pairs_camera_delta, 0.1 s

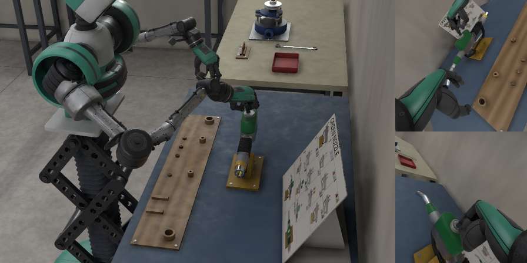R 172 -71 1915, 30 68 67, 84 -53 16, 0, tips 21 44 80, 17 48 124, 7 44 75, -10 40 66, -22 39 60. L 33 -198 2145, 3 83 55, -76 -34 56, 52, tips 15 -13 124, 24 -81 125, 6 -81 125, -10 -40 66, -21 -39 60. Base. Camera 1969, -3 -85 -53

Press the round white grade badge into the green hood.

R: position x=+1 y=+12 z=+7 rotation rx=-1.1 ry=-0.8 rz=+1.6 thumb thumb_x=+0 thumb_y=+0 thumb_z=+0 index index_x=-1 index_y=+3 index_z=+1 middle middle_x=+0 middle_y=+0 middle_z=+0 ring ring_x=+0 ring_y=+0 ring_z=+1 little little_x=-1 little_y=+0 little_z=+1 | L: position x=+3 y=+1 z=+1 rotation rx=+0.0 ry=-0.1 rz=+0.2 grip=+1 thumb thumb_x=+0 thumb_y=+0 thumb_z=+0 index index_x=+0 index_y=+0 index_z=+0 middle middle_x=+0 middle_y=+0 middle_z=+0 ring ring_x=+0 ring_y=+0 ring_z=+0 little little_x=+0 little_y=+0 little_z=+0 | base forward=+0 left=+0 turn_left=+0.0
